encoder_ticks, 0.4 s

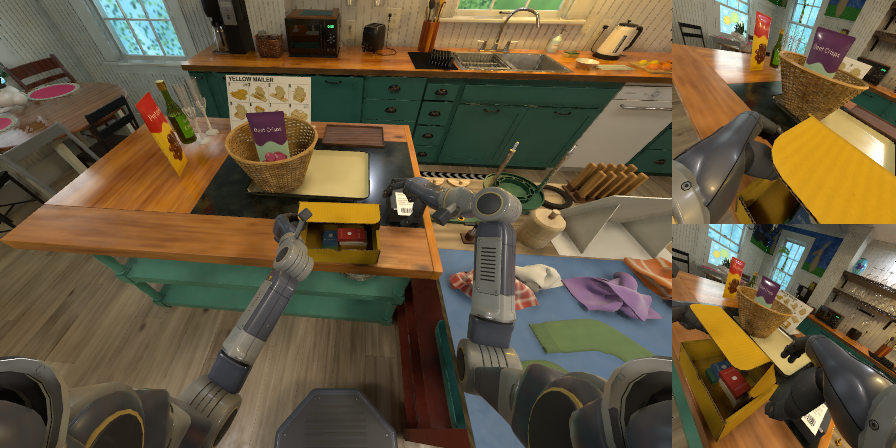R joints 29 29 -18 97 52 -77 -24, 560 -162 219, 23 39 -89, 81 43 40, 73, tips 15 3 124, 24 91 125, 6 91 125, -10 40 67, -21 39 59. L joints 8 13 -35 90 -40 -54 117, 602 109 118, 72 -37 -58, -50 -87 -6, 1, tips 15 -38 124, 24 -55 126, 7 -52 125, -10 -43 56, -22 -42 51. Torso joints 679. Base. Head 0 49. Camera 110 -1 677, 65 0 -76, 0 -100 0
2376,2384,1843,3151,2640,1173,1771,73,15,3,124,24,91,125,6,91,125,-10,40,67,-21,39,59,2142,2196,1652,3075,1592,1431,3380,1,15,-38,124,24,-55,126,7,-52,125,-10,-43,56,-22,-42,51,679,0,0,2048,2048,2609

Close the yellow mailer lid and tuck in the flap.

2236,2526,1784,3131,2441,1070,2119,73,15,3,124,24,91,125,6,91,125,-10,40,67,-21,39,59,2144,2196,1651,3073,1603,1437,3370,0,12,-49,120,22,-43,121,6,-48,123,-10,-43,56,-21,-42,51,679,0,0,2048,2047,2609
